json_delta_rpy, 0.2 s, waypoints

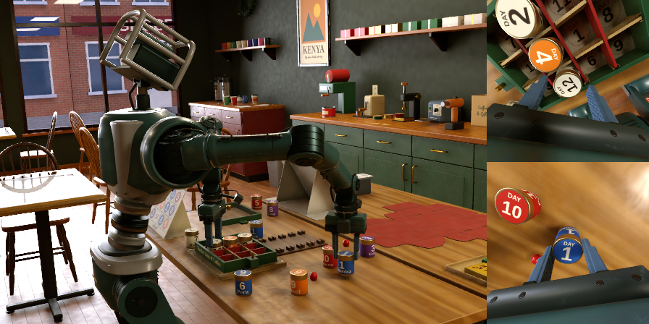R 511 -276 69, 0 2 -100, 71 -70 -1, 46. L 242 56 74, 0 1 -100, -70 -71 0, 66. Base. Camera -385 -1510 621, 42 89 -18, 90 -44 -4

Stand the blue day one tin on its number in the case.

{"right": {"position": {"x": -13.7, "y": 17.2, "z": 35.4}, "rotation": {"roll": 0.0, "pitch": 0.2, "yaw": 0.0}, "grip": 0.38}, "left": {"position": {"x": 3.4, "y": 3.5, "z": 25.6}, "rotation": {"roll": -1.0, "pitch": -0.7, "yaw": -4.8}, "grip": 0.61}, "base": {"forward": -0.2, "left": 0.0, "turn_left": 0.0}}
